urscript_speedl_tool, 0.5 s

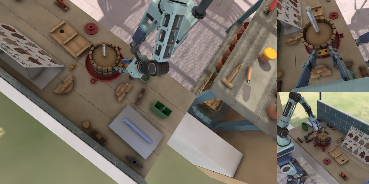R 43 825 362, -48 80 35, 59 0 81, 45. Base. Camera 1019, 15 96 25, 99 -16 0

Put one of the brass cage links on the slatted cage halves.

speedl(in_tool([-0.001, -0.003, 0.008, 0.00, 0.00, 0.00]), a=5)
rq_move(191)
set_base([0.000, 0.000, 0.000])
